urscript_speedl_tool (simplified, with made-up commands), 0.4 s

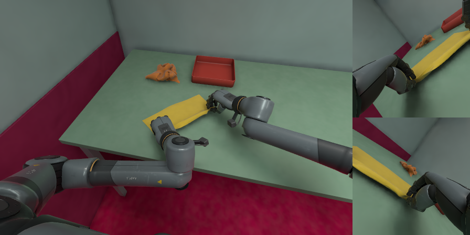R 154 506 500, -22 92 34, -49 -40 77, 0, tips 18 41 121, 24 57 124, 6 57 124, -13 52 121. L -48 507 372, -17 91 37, 39 40 -83, 0, tips 17 -41 122, 24 -57 124, 6 -56 124, -13 -52 121. Base. Head 13 49. Camera 535, 0 75 66, 100 0 0

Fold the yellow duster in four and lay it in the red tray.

right: speedl(in_tool([0.001, 0.002, -0.004, 0.00, 0.00, 0.00]), a=5)
right: rq_move(244)
right: set_thumb([-0.003, -0.044, 0.013])
right: set_index([0.003, 0.033, 0.008])
right: set_middle([0.000, 0.023, 0.005])
right: set_ring([-0.002, 0.022, 0.000])
left: speedl(in_tool([0.002, -0.001, -0.004, -0.03, 0.01, 0.00]), a=5)
left: rq_move(244)
left: set_thumb([-0.005, 0.047, 0.015])
left: set_index([0.003, -0.030, 0.009])
left: set_middle([0.000, -0.026, 0.006])
left: set_ring([-0.002, -0.020, 0.000])
set_base([0.000, 0.000, 0.000])
set_head([0.00, 0.00])
